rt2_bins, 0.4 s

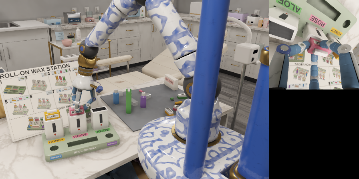R 500 211 145, 5 20 -98, 23 95 21, 27, tips 0 -20 146, 19 12 146, -18 11 147. Base. Camera -368 572 622, 74 -55 -39, -59 -81 1

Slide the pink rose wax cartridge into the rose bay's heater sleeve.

0 128 128 126 128 128 128 200 128 119 131 142 134 134 113 135 135 128 128 128
